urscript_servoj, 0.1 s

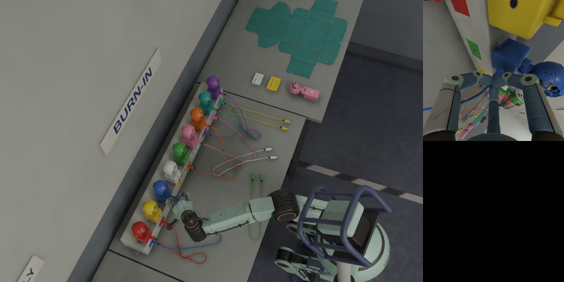R joints -34 33 64 -69 65 105, 687 197 123, 67 -49 -55, 34 -45 82, 1, tips 0 -10 133, 4 2 130, -9 6 133. Torso joints 53. Base. Camera 211 709 1868, 22 -42 -88, -92 -39 -4
servoj([-0.5848, 0.5680, 1.1211, -1.1996, 1.1352, 1.8370])
rq_move(254)
set_thumb([0.000, -0.010, 0.133])
set_index([0.004, 0.002, 0.130])
set_middle([-0.009, 0.006, 0.133])
set_torso([0.053])
set_base([0.000, 0.000, 0.0000])

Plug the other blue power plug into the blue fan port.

servoj([-0.5768, 0.5860, 1.0869, -1.1931, 1.1320, 1.8189])
rq_move(255)
set_thumb([0.000, 0.000, 0.126])
set_index([-0.005, -0.003, 0.123])
set_middle([0.004, -0.002, 0.122])
set_base([0.000, 0.000, 0.0001])
